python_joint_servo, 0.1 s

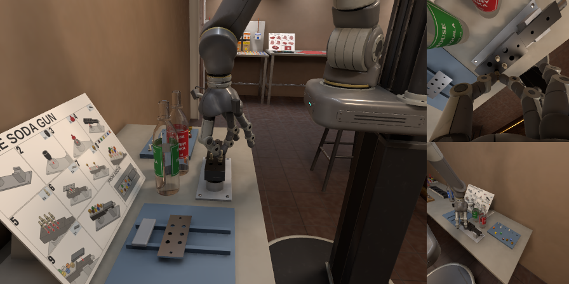R joints -53 24 -27 131 6 37 132, 398 168 132, -4 -7 -100, -61 -79 8, 2, tips 0 -14 176, 30 94 176, 0 12 178, -30 94 177. Torso joints 762. Base. Camera 298 879 451, 15 -91 -39, -98 -17 2
arm.servo_j([-0.920, 0.426, -0.468, 2.289, 0.113, 0.638, 2.302])
arm.gripper.move(0.002)
arm.move_thumb(0.000, -0.014, 0.176)
arm.move_index(0.030, 0.094, 0.176)
arm.move_middle(0.000, 0.012, 0.178)
arm.move_ring(-0.030, 0.094, 0.177)
torso.move(0.762)
base.move(0.000, 0.000, 0.000)

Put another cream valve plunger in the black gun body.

arm.servo_j([-0.920, 0.426, -0.468, 2.288, 0.112, 0.638, 2.301])
arm.gripper.move(0.000)
arm.move_thumb(0.000, -0.007, 0.173)
arm.move_middle(0.000, 0.000, 0.174)
